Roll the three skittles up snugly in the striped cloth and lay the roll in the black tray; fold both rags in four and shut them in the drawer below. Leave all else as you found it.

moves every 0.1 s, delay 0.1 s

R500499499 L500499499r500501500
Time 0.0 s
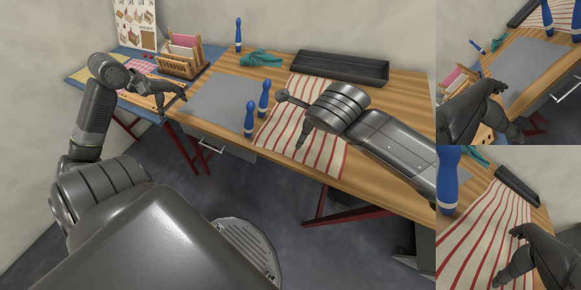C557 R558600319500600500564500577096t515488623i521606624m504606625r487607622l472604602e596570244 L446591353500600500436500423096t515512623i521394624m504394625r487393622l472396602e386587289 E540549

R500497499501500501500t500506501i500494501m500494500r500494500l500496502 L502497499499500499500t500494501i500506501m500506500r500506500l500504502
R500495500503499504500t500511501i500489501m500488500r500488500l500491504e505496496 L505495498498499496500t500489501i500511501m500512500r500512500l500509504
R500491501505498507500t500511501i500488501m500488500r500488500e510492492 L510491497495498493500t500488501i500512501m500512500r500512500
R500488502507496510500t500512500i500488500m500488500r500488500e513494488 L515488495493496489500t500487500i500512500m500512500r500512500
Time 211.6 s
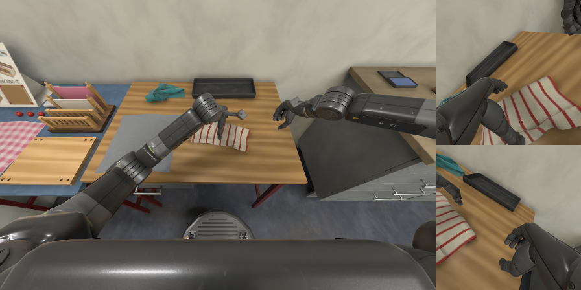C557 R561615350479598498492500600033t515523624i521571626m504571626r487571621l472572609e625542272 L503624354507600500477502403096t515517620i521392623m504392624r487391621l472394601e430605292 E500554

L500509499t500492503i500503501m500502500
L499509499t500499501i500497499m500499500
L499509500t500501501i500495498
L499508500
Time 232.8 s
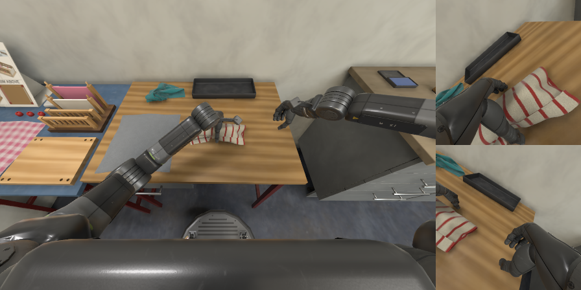C557 R562615350479598498492500600033t515523624i521571626m504571626r487571621l472572609e625542272 L500633355507600500485501401096t515514622i521393624m504391624r487391621l471394601e429608288 E500554

L505501499500494500500
L503501499500496500500
L500500499500498500500
hold
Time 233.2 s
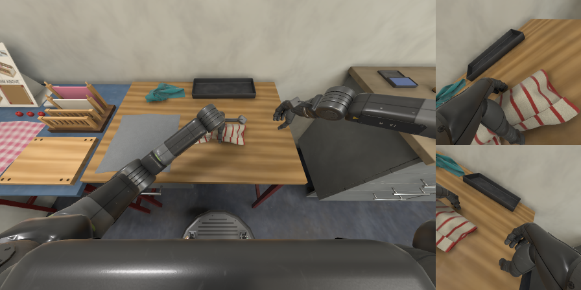C557 R561615350479598498492500600033t515523624i521571626m504571626r487571621l472572609e625542272 L502634355507600501493502400096t515514622i521393624m504391624r487391621l471394601e433609288 E500554

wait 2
Lt500498501i500503501m500503501r500504501l500501501
L500499499t500496502i500505502m500505501r500506501l501503502
Lt500496502m500505501
Lt500496501m500505500r500506500
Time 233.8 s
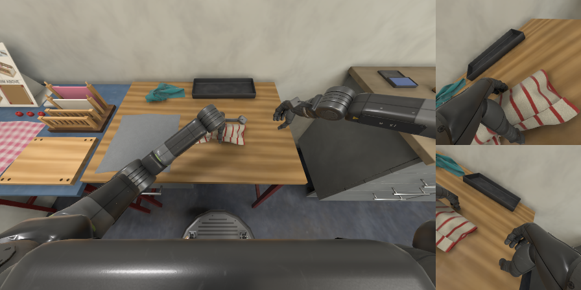C557 R561615350479598498492500600033t515523624i521571626m504571626r487571621l472572609e625542272 L502634355507600501493502400096t515513623i521395624m504394625r487394621l472395602e433609288 E500554

Lt500497501i500505500m500505500r500505500
Lt500495501i500503500m500505500r500505500
Lt500493500i500504499m500505500r500506500l500496498
Lt500495500i501504500m500505500r500505500
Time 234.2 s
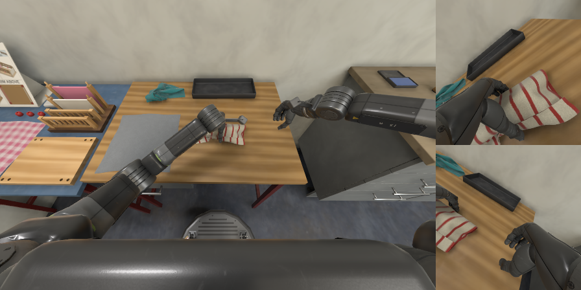C557 R561615350479598498492500600033t515523624i521571626m504571626r487571621l472572609e625542272 L502634355507600501493502400092t515508624i520401626m504400625r487401621l472397603e433609288 E500554

Lt500496500i501505500m500505500r500505500
Lt500495500i500506500m500505500r500505500
Lt500495500i500505500m500505500r500506500
Lt500495500i500505500m500505500r500505500
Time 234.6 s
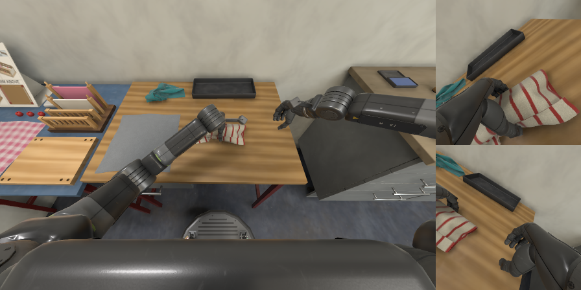C557 R561615350479598498492500600033t515523624i521571626m504571626r487571621l472572609e625542272 L502634355507600501493502400079t515501624i521407625m504407625r487408621l472393600e433609288 E500554

Lt500495500i500506500m500505500r500505500
Lt500495500i500505500m500505500r500505500
Lt500495500i500505500m500505500r500505500
Lt500495500i500505500m500505500r500505500
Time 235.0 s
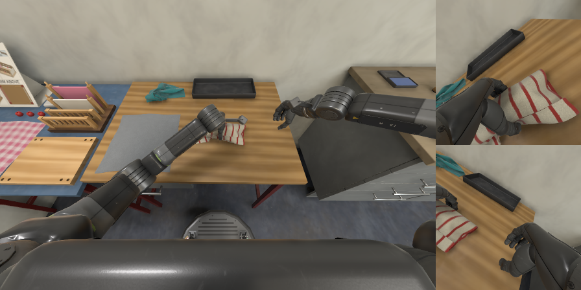C557 R561615350479598498492500600033t515523624i521571626m504571626r487571621l472572609e625542272 L502634355507600501493502400067t515495624i521414625m504413625r488414621l472393600e433609288 E500554

Li500505500m500505500r500505500
Lt500496500i500505500m500505500r500505500
Lt500496500i500505500m500505500r500505500
Lt500496500i500505500m500505500r500505500
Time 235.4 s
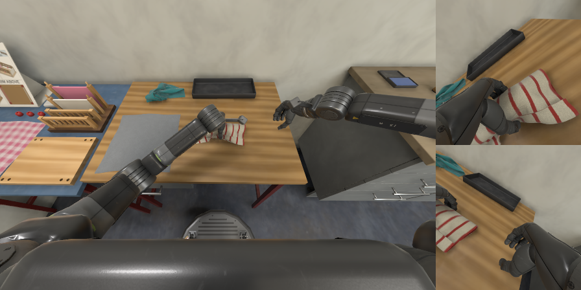C557 R561615350479598498492500600033t515523624i521571626m504571626r487571621l472572609e625542272 L502634355507600501493502400058t515491624i521418625m504419625r488420621l472393600e433609288 E500554

Lt499496500i500505500m500505500r500505500
Li500505500m500505500r500505500
Lt499500500i500505500m500505500r500505500
Li500505500m500506500r500505500
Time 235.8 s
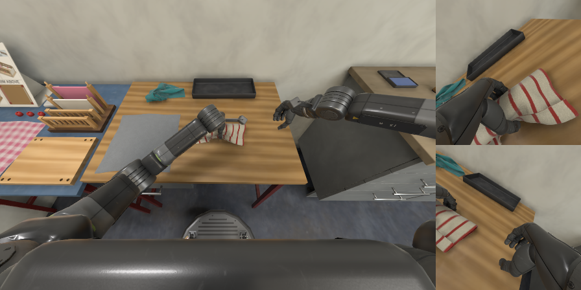C557 R561615350479598498492500600033t515523624i521571626m504571626r487571621l472572609e625542272 L502634355507600501493502400054t515491624i521422625m504424626r488425622l472393600e433609288 E500554

Lt500499500i500505500m500506500r500505500
Lt500499500i500506500m500506500r500505500
Lt500499500i500506500m500506499r500506500
Li500506500m500507499r500506500
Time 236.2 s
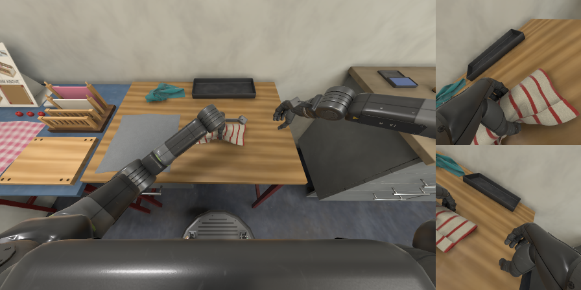C557 R561615350479598498492500600033t515523624i521571626m504571626r487571621l472572609e625542272 L502634355507600501493502400053t515496624i521426626m504429626r488430622l472393600e433609288 E500554

Lt500498500i500507499m500507499r500506500
Li500508499r500506499
Lt500497500m500506499r500507499
Lt500497500i500507499m500506499r500507499
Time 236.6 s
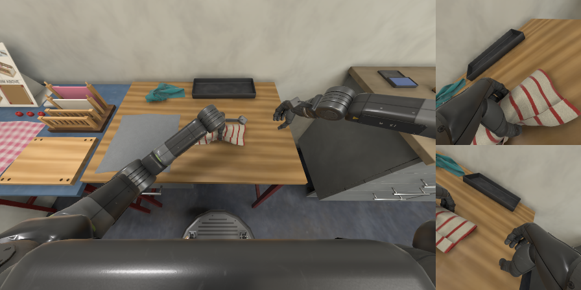C557 R561615350479598498492500600033t515523624i521571626m504571626r487571621l472572609e625542272 L502634355507600501493502400053t515500624i521431626m504434626r488436622l472393600e433609288 E500554

Li500501499m500506499
Lt499497500m500506499r500506499
Lm500507499r500506499
Lt499493501i500503500m500503499r500501499l500502502
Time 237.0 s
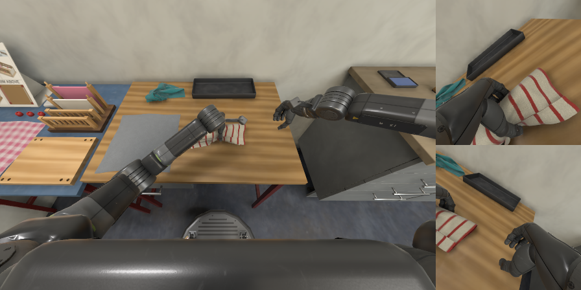C557 R561615350479598498492500600033t515523624i521571626m504571626r487571621l472572609e625542272 L502634355507600501493502400053t517501624i521431625m504436626r487440622l472393600e433609288 E500554

Lt499487501i500506499m501503498
Lt499481500i499509498m501505497
Lt499480501l500499500
hold
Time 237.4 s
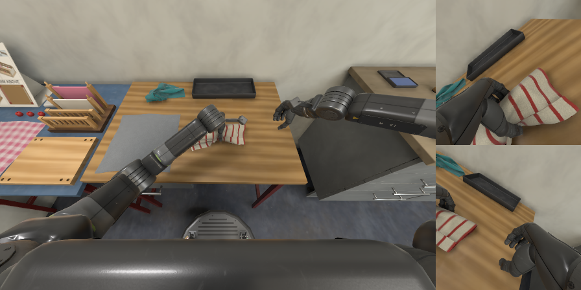C557 R561615350479598498492500600033t515523624i521571626m504571626r487571621l472572609e625542272 L502634355507600501493502400052t516501624i521432625m504436626r487440622l472395602e433609288 E500554

hold
Ll500502501
hold
Ll500502501
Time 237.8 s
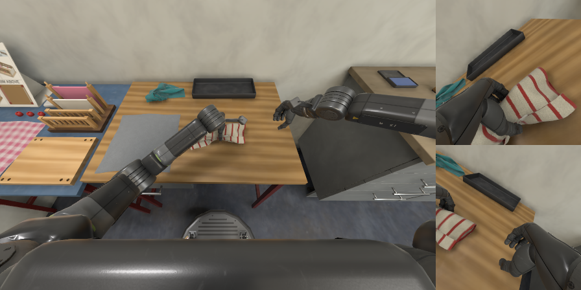C557 R561615350479598498492500600033t515523624i521571626m504571626r487571621l472572609e625542272 L502634355507600501493502400050t516499625i520432625m504436626r487439622l472396603e433609288 E500554

Ll500502501
Ll500502501
Ll500502501
Ll500502501
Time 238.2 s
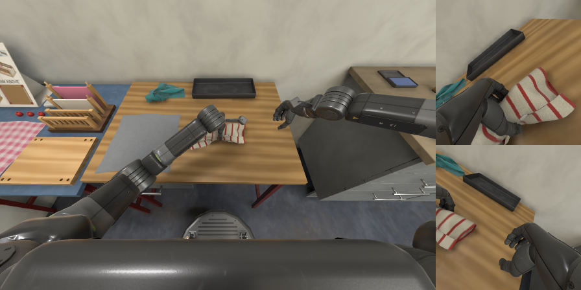C557 R561615350479598498492500600033t515523624i521571626m504571626r487571621l472572609e625542272 L502634355507600501493502400050t516499625i520432625m504436626r487439622l472402606e433609288 E500554

Ll500502501
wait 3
Ll501501500
hold
Ll501499500
Ll501507502
hold
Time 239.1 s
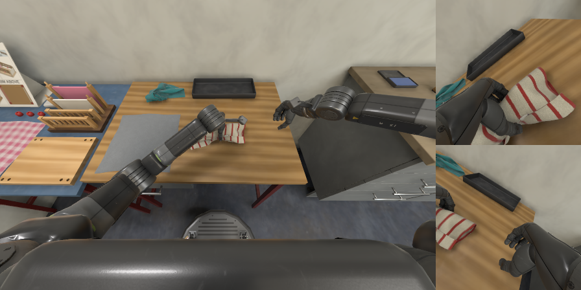C557 R561615350479598498492500600033t515523624i521571626m504571626r487571621l472572609e625542272 L502634355507600501493502400050t516499625i520432625m504436626r487439622l472405607e433609288 E500554

hold
L499496499l500503501
L499493499
L499489500
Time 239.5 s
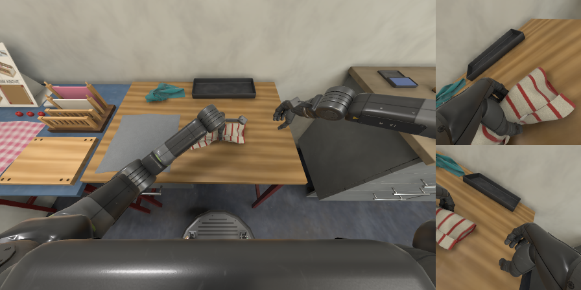C557 R561615350479598498492500600033t515523624i521571626m504571626r487571621l472572609e625542272 L502634355507600501493502400050t516499625i520432625m504436626r487439622l472413609e433609288 E500554

L499486500
L499484500
L499483501
L499483502
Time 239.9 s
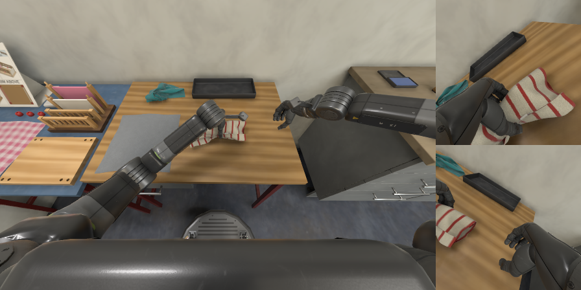C557 R561615350479598498492500600033t515523624i521571626m504571626r487571621l472572609e625542272 L502629355507600501493502400050t516499625i520432625m504436626r487439622l472414610e433608289 E500554

L499483503t500483500
L500485502
L500486502
L500490502e500493506
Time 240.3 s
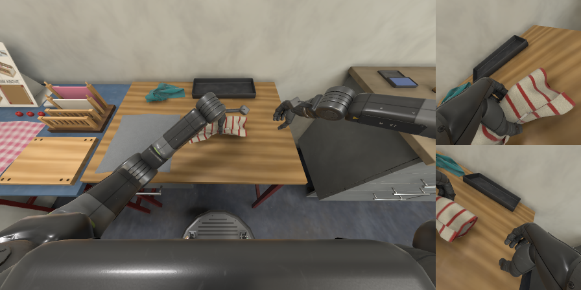C557 R561615350479598498492500600033t515523624i521571626m504571626r487571621l472572609e625542272 L502623357507600501493502400050t516499625i520432625m504436626r487439622l472414610e434606292 E500554

L500492502
hold
L499497499
hold
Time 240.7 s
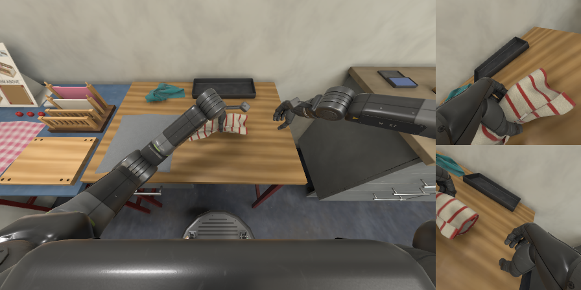C557 R561615350479598498492500600033t515523624i521571626m504571626r487571621l472572609e625542272 L502621357507600501493502400050t516499625i520432625m504436626r487439622l472414610e435604293 E500554

hold
hold
hold
L499499499
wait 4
B501500499
B502500498
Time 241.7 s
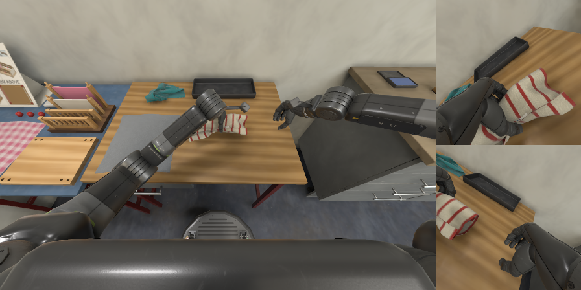C557 R561615350479598498492500600033t515523624i521571626m504571626r487571621l472572609e625542272 L502622357507600501493502400050t516499625i520432625m504436626r487439622l472414610e434604293 E500554

B504500497
B506500497
B507500496
B508500494
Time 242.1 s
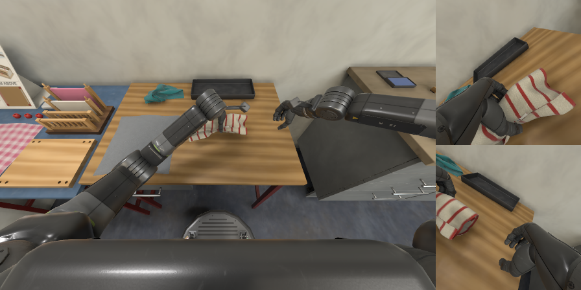C557 R561615350479598498492500600033t515523624i521571626m504571626r487571621l472572609e625542272 L502622358507600501493502400050t516499625i520432625m504436626r487439622l472414610e434604293 E500554

B509499493
B510499493
B511500493
B511500493
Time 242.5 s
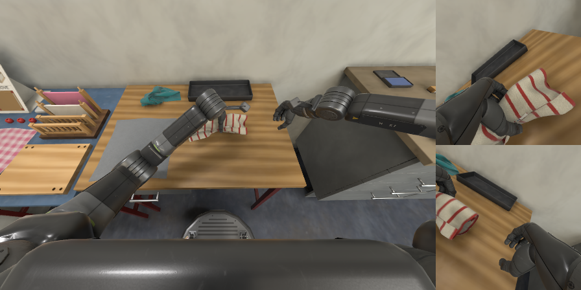C557 R561615350479598498492500600033t515523624i521571626m504571626r487571621l472572609e624542272 L502622357507600501493502400050t516499625i520432625m504436626r487439622l472414610e434604293 E500554

B511500493
B510500493
B509500493
B508499494
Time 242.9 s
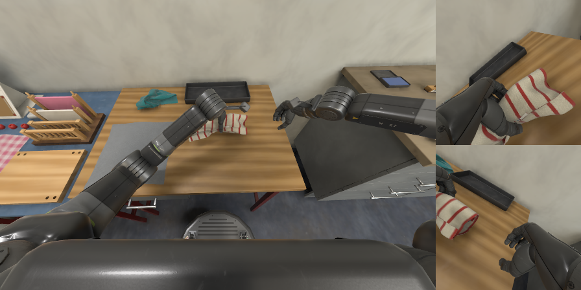C557 R561615350479598498492500600033t515523624i521571626m504571626r487571621l472572609e625542272 L502622357507600501493502400050t516499625i520432625m504436626r487439622l472414610e434604292 E500554

B507499495
B505500496
B504500497
L498498499
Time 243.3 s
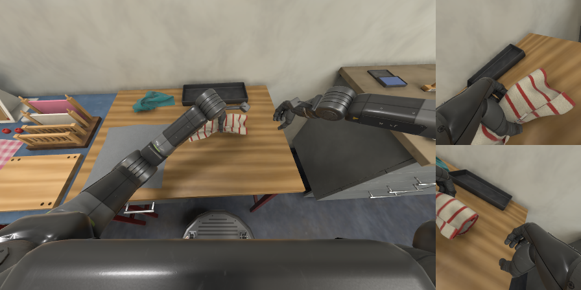C557 R561615350479598498492500600033t515523624i521571626m504571626r487571621l472572609e624542271 L502622357507600501493502400050t516499625i520432625m504436626r487439622l472414610e434604293 E500554

B502500500
B501500499
B502500498
B504500497
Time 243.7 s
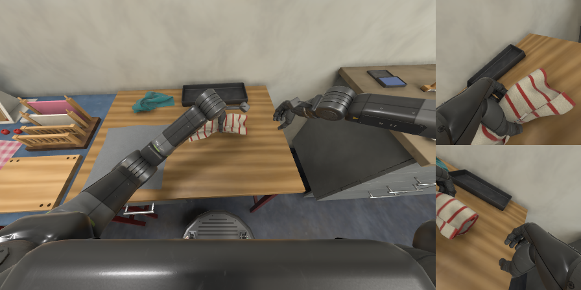C557 R562615350479598498492500600033t515523624i521571626m504571626r487571621l472572609e625542272 L502622357507600501493502400050t516499625i520432625m504436626r487439622l472414610e434604293 E500554

B506500496
B507500495
B508500495
B509500494
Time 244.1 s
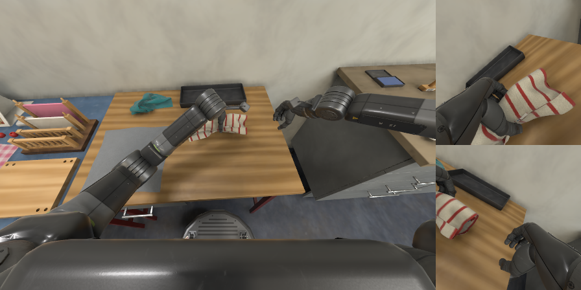C557 R561615350479598498492500600033t515523624i521571626m504571626r487571621l472572609e624542272 L502622358507600501493502400050t516499625i520432625m504436626r487439622l472414610e434604293 E500554

B510500493
B511499493
B511499493
B511500493
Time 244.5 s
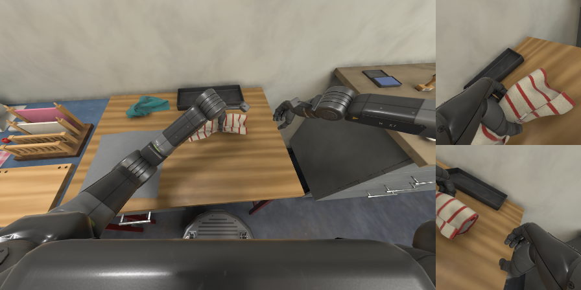C557 R562615350479598498492500600033t515523624i521571626m504571626r487571621l472572609e625542272 L502622358507600501493502400050t516499625i520432625m504436626r487439622l472414610e434604293 E500554

B510500492
B509500493
B509500494
B508500495
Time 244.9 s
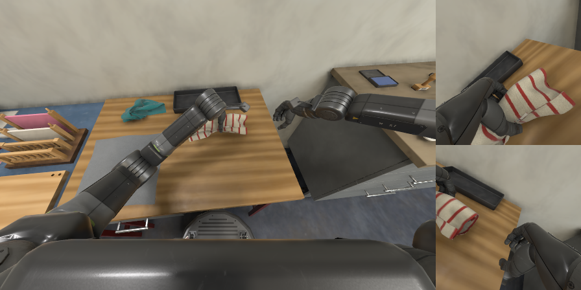C557 R561615350479598498492500600033t515523624i521571626m504571626r487571621l472572609e625542271 L502622357507600501493502400050t516499625i520432625m504436626r487439622l472414610e434604293 E500554

B507499495
B506499496
B504500497
B503500498
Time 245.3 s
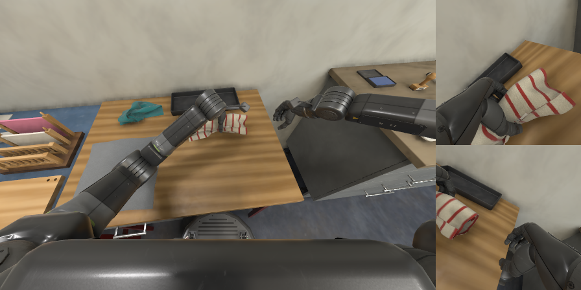C557 R561615350479598498492500600033t515523624i521571626m504571626r487571621l472572609e624542272 L502622357507600501493502400050t516499625i520432625m504436626r487439622l472414610e434604293 E500554

hold
hold
hold
hold
hold
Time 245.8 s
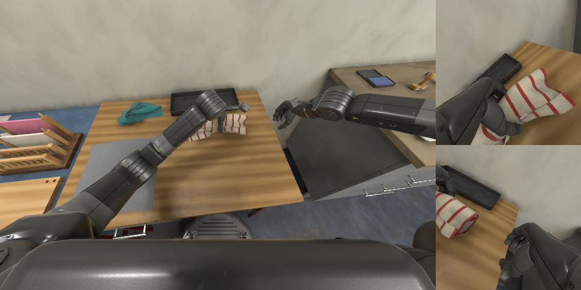C557 R561615350479598498492500600033t515523624i521571626m504571626r487571621l472572609e625542272 L502622357507600501493502400049t516499625i520432625m504436626r487439622l472414610e434604293 E500554

hold
L496495504
L493492510501500500500
L488488518
L484487524502500500500
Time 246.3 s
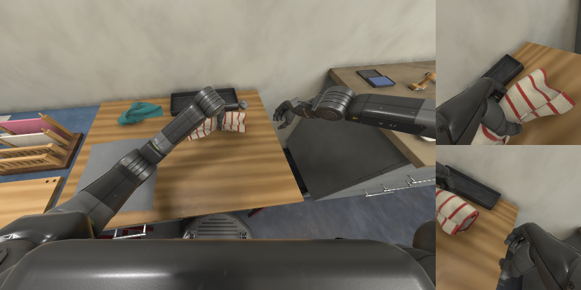C557 R561615350479598498492500600033t515523624i521571626m504571626r487571621l472572609e625542272 L501620360507600502493502400049t516499625i520432625m504436626r487439622l472414610e434603294 E500554

L482485529502500500500
L481486531503500499500
L481488532503500499500
L481492533503500500500
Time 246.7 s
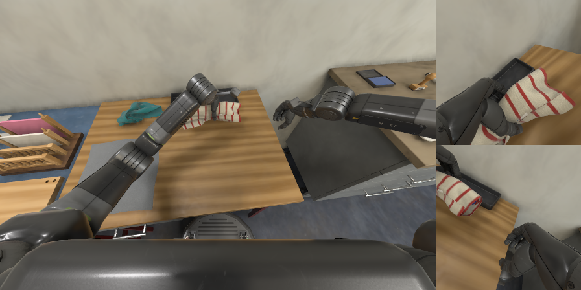C557 R561615350479598498492500600033t515523624i521571626m504571626r487571621l472572609e625542272 L494615372507600505493505400049t516498625i520432625m504436626r487439622l472414610e432599297 E500554

L483495533503499500500
L483497534503499500500
L483498535503500499500
L483498535503500500500
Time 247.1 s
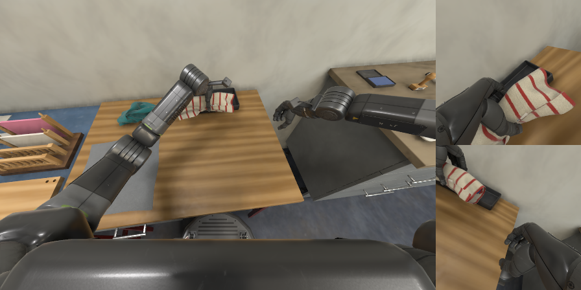C557 R562615350479598498492500600033t515523624i521571626m504571626r487571621l472572609e625542272 L488614385507599508493508401049t516498625i520432625m504436626r487439622l472414610e432594301 E500554

L483499535503500500500
L484499534503499500500
L485500532503499499500
L487499528
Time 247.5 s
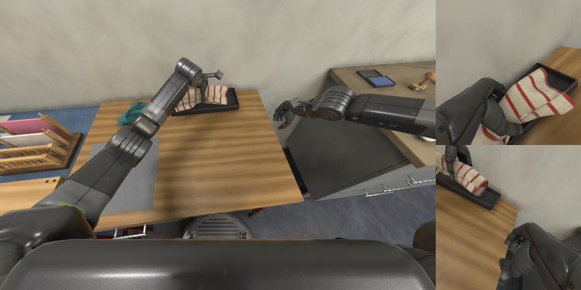C557 R562615350479598498492500600033t515523624i521571626m504571626r487571621l472572609e625542272 L482615399507599511494512401049t516498625i520432625m504436626r487439622l472414610e434589304 E500554

L491500520502500500500
L494499513
hold
L498498501
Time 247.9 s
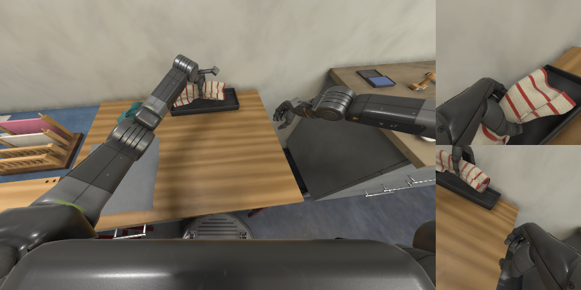C557 R562615350479598498492500600033t515523624i521571626m504571626r487571621l472572609e625542271 L479615407508599513494513401049t516498625i520432625m504436626r487439622l472414610e437584307 E500554

hold
hold
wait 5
L500499500
L502501501
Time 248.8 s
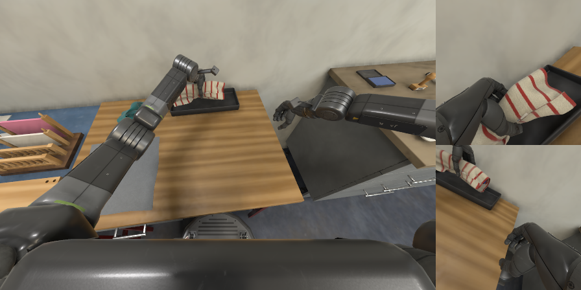C557 R562615350479598498492500600033t515523624i521571626m504571626r487571621l472572609e625542271 L479616407508599513494514401049t516498625i520432625m504436626r487439622l472414610e437583307 E500554

L505503503
L506505504
L505507504
L505508503
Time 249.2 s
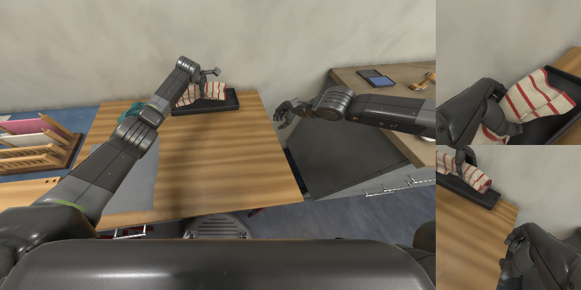C557 R562615350479598498492500600033t515523624i521571626m504571626r487571621l472572609e625542271 L481618409508599513494513401049t516498625i520432625m504436626r487439622l472414610e440582308 E500554

L504509502
L502509501
L501510500
L500511499
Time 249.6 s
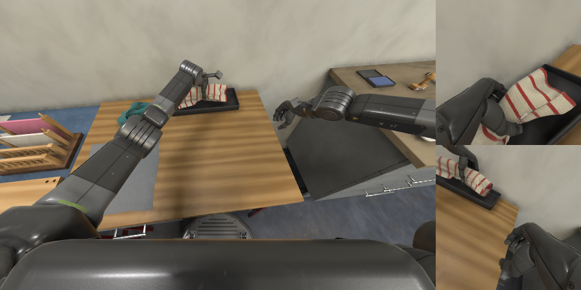C557 R562615350479598498492500600033t515523624i521571626m504571626r487571621l472572609e625542271 L483622410507599513494514401049t516498625i520432625m504436626r487439622l472414610e443582308 E500554

L500511499
L500511498
L500511498
L500511497
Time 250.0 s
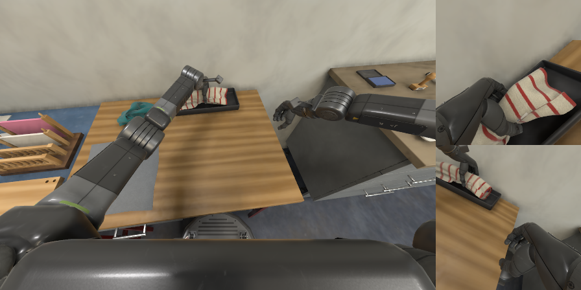C557 R561615350479598498492500600033t515523624i521571626m504571626r487571621l472572609e625542271 L483627410508599513494514401049t516498625i520432625m504436626r487439622l472414610e444583307 E500554

L500509496
L500507495
L500505495
L499502496
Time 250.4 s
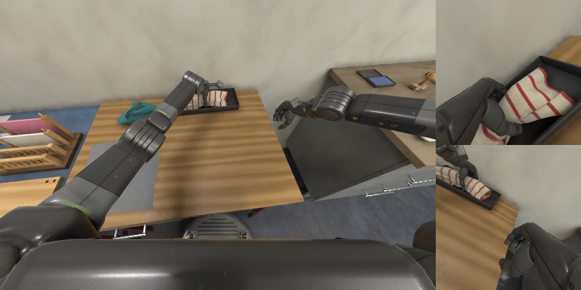C557 R561615350479598498492500600033t515523624i521571626m504571626r487571621l472572609e625542271 L483631409507599513494514401049t516498625i520432625m504436626r487439622l472414610e445585306 E500554

hold
hold
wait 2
L499499499
L499500499
